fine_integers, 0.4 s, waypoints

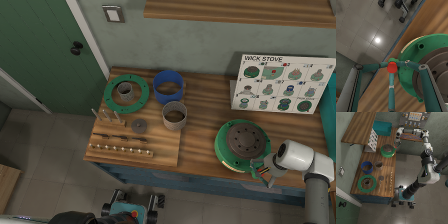R 328 -660 951, 0 0 -100, 100 7 0, 28, tips 0 -20 199, 19 10 199, -18 9 199. Base. Camera 109 -331 1893, 44 10 -89, 14 -99 -4
32783,-66021,95074,21433,22967,-29,2805,0,-1989,19881,1860,1010,19938,-1808,903,19945,0,0,0

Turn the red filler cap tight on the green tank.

32766,-65879,95277,9894,29821,-8,3444,0,-2240,19896,2216,1237,19938,-2005,1108,19958,3,-10,0
